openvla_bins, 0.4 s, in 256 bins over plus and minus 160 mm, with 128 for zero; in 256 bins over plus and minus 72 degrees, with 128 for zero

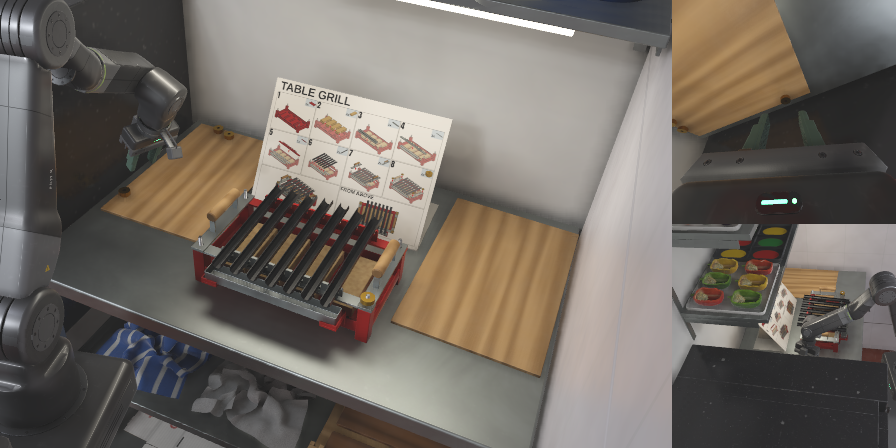R -427 -139 1470, -40 50 76, -69 38 -62, 42. Base. Camera 982, 6 -78 -62

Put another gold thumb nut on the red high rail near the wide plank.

98 143 167 134 122 124 97 128 128 128
